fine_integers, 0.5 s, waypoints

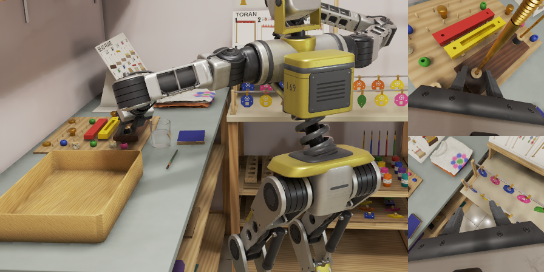R 457 -176 235, 56 19 -81, 33 -95 0, 60. L 403 430 46, 67 14 -73, 20 -98 0, 38. Base. Camera -1351 893 591, 88 -37 -31, -40 -92 -4
45709,-17594,23490,-28537,-4805,-9320,5987,40273,43029,4582,-28443,-2913,-11178,3842,0,0,0

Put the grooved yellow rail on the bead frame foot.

45737,-17544,23496,-28502,-4801,-9275,5987,40270,43031,6029,-28448,-2914,-11158,3842,0,0,-3
